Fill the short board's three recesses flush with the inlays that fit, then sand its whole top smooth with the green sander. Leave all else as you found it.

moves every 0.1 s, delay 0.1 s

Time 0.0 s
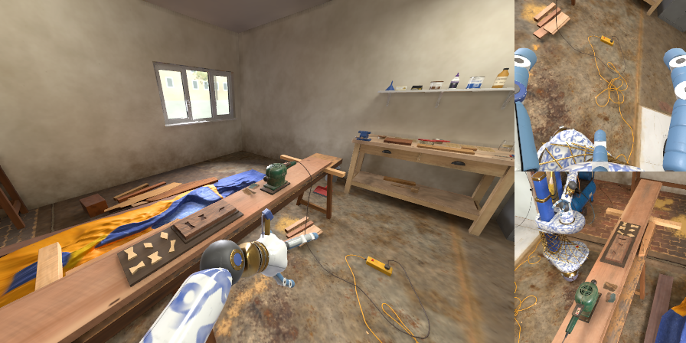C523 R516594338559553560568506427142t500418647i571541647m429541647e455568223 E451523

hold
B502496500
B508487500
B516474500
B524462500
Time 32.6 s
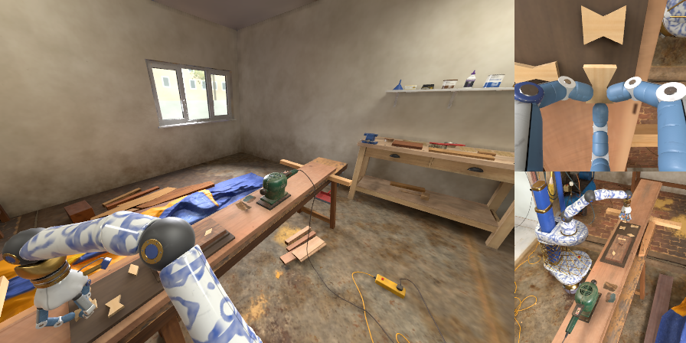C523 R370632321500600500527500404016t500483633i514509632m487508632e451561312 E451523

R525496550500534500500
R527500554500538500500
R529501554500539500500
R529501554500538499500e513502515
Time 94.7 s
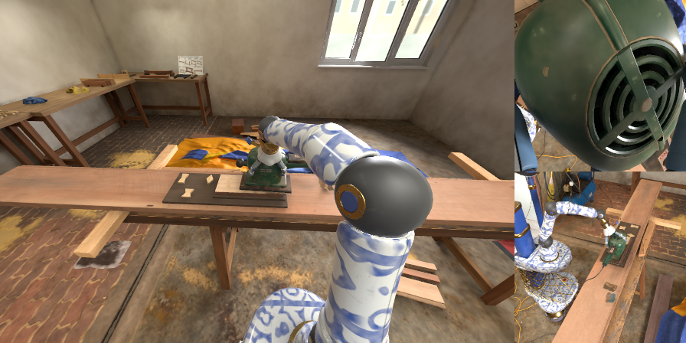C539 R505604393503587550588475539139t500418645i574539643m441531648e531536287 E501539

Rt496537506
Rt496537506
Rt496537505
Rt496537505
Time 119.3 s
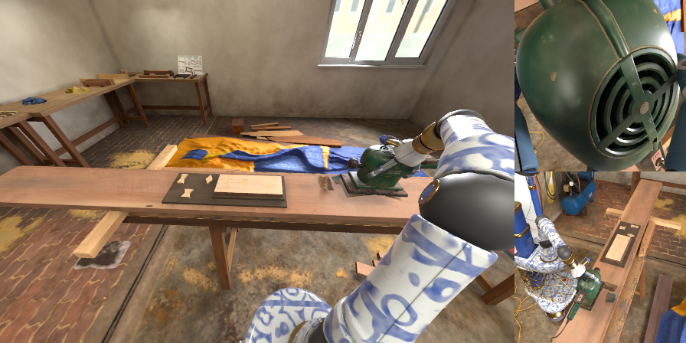C539 R619594380503585552586471543140t500418645i567543645m433526647e564542286 E501539

R509519497
R501520498
R498521498
R498518498
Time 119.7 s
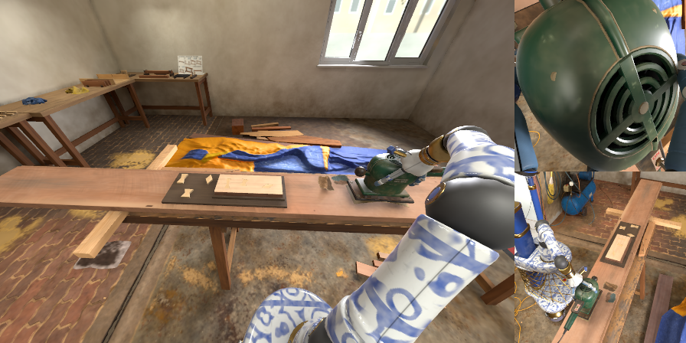C539 R626605380503585553585470543140t500418645i567543645m433526647e569545287 E501539

R498511497
R498511498t500529506i467478506m540481500
R498504498t500510503i489493504m514495503
Rt500499500i500500501m500500501
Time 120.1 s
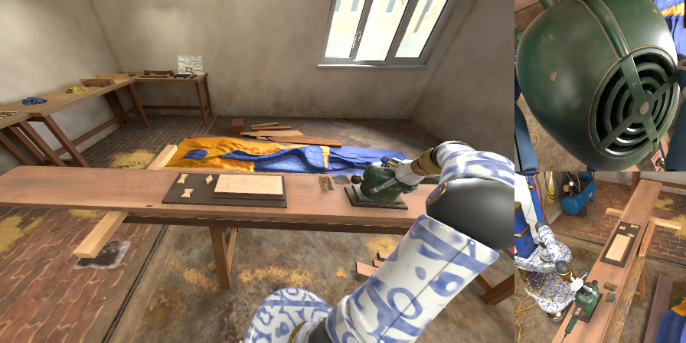C539 R627614381504584553585469542141t500418645i568544645m433526647e570546288 E501539

Rt500499500i500499501m499500501
Rt500498500i500499501m500500501
R499501499500499500500t500499500i500499501m500501500
Rt500496498i503500500m496505499
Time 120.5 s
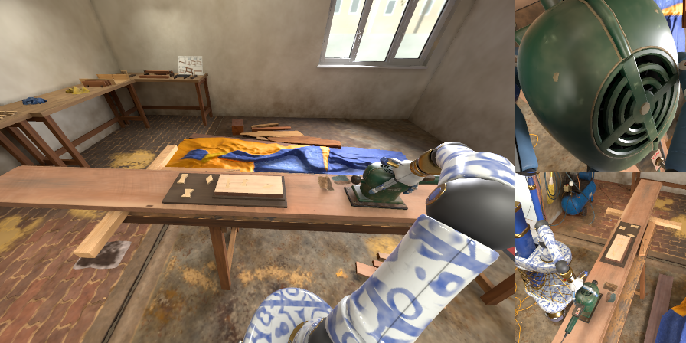C539 R627614381505584554585468542142t500415645i571547644m429527647e570546288 E501539

R499501499500500500500t500492495i508500497m491514494
Rt500491494i511501494m488517491
Rt500495496i510500494m492513493
R500500500t500499499i504500497m497507496
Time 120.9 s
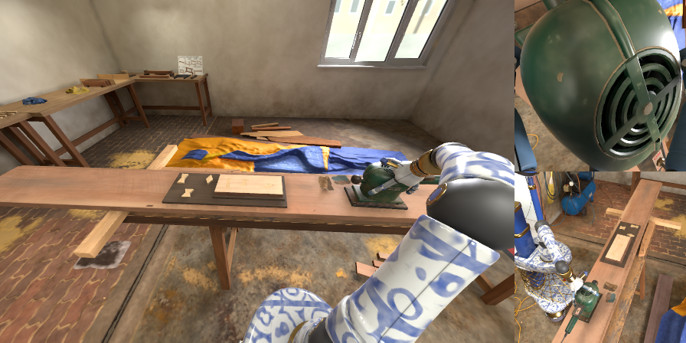C539 R627614380505584554585468542142t500407640i579547641m422540643e570546288 E501539

Ri499499500
Rm500501500
hold
Ri499500501
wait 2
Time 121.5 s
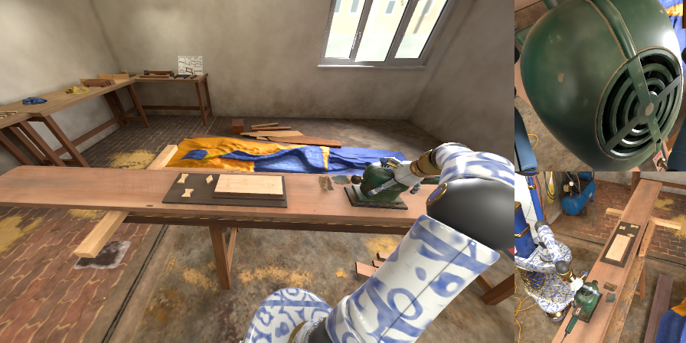C539 R627614380505584554585468543142t500406639i581547639m418547639e570546288 E501539

hold
R499487492t500494496i505503496m495503496
R499474484t500489491i511506492m490507492
R498463477t500486489i514508490m487508490
R498460475
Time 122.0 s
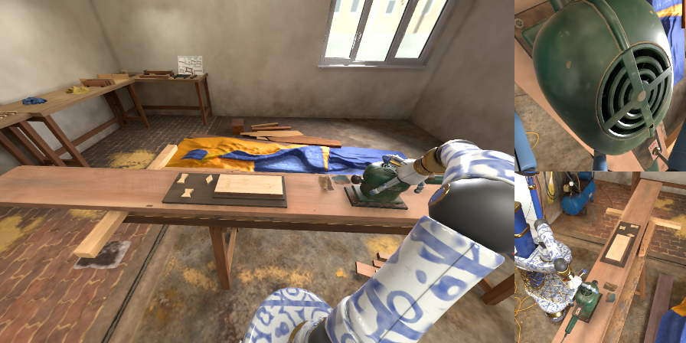C539 R626609377505584554585468542142t500401635i586550636m414549636e568544285 E501539

R498456473
R498457473m498501498
R498465478
R499474484
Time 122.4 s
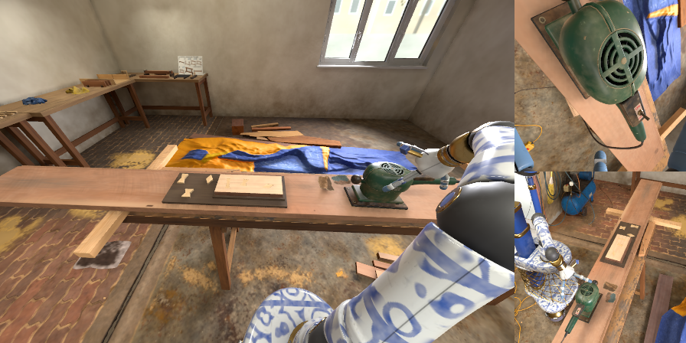C539 R625592366505584554585468542142t500391628i596555629m405555629e561539278 E501539

R500486491
hold
hold
hold
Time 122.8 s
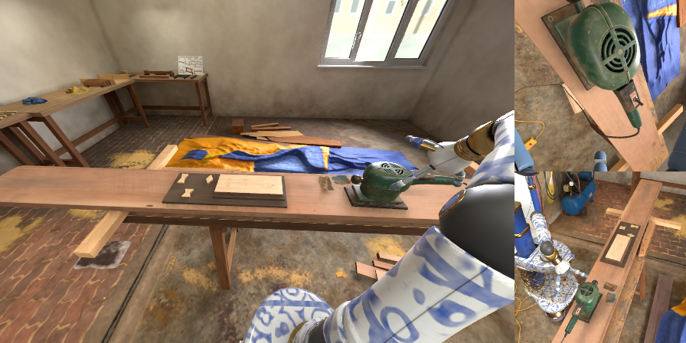C539 R625585362505584553585468543142t500391627i596556629m405555629e560537276 E501539

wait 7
R500499500
hold
hold
hold
hold
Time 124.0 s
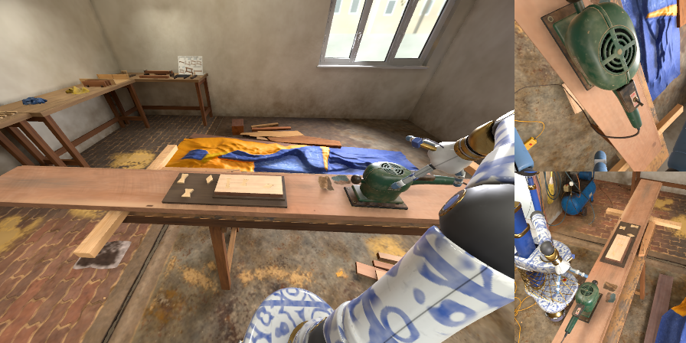C539 R625585362505584553585468543142t500391627i596556629m405555629e560538276 E501539

hold
hold
hold
hold
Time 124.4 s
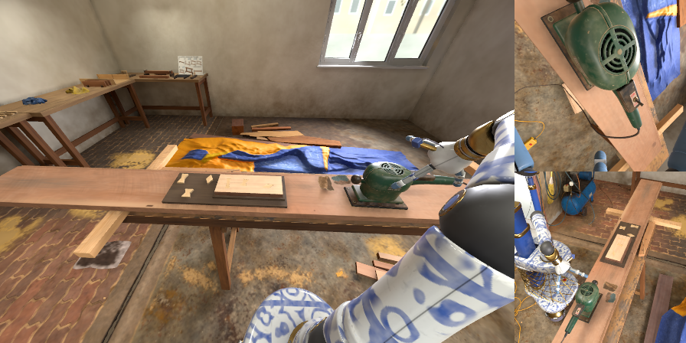C539 R625585362505584553585468543142t500391627i596556629m405555629e560538276 E501539

done
